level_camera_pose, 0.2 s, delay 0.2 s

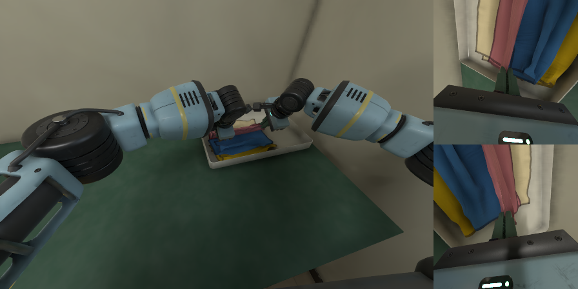R 195 374 490, -14 86 49, -21 -50 84, 2. L 7 376 437, -13 87 47, 23 48 -84, 2. Base. Head -5 45. Camera 447, 0 71 71, 100 0 0
R549594372486586549479450584002 L502594359487587547523548416002 B500500500 E500500

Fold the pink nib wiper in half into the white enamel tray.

R550597368487588545479453586000 L503597355488589544523546414002
